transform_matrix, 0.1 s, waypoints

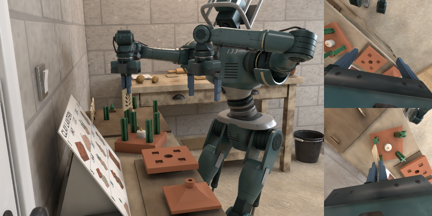R 513 -159 234, 0 -1 -100, -56 83 -1, 6. L 405 160 246, 0 0 -100, 0 100 0, 110. Base. Camera 1225 907 479, -62 -74 -24, -76 65 -3
right matrix: -0.828 -0.560 0.004 0.513 -0.560 0.828 -0.009 -0.159 0.002 -0.009 -1.000 0.234; gripper: 0.006
left matrix: -1.000 0.000 0.000 0.405 0.000 1.000 0.000 0.160 0.000 0.000 -1.000 0.246; gripper: 0.110
base: 0.000 0.000 0.000

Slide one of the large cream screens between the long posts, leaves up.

right matrix: -0.827 -0.562 0.004 0.513 -0.562 0.827 -0.006 -0.156 0.000 -0.007 -1.000 0.220; gripper: 0.005
left matrix: -1.000 0.000 0.000 0.405 0.000 1.000 0.000 0.159 0.000 0.000 -1.000 0.246
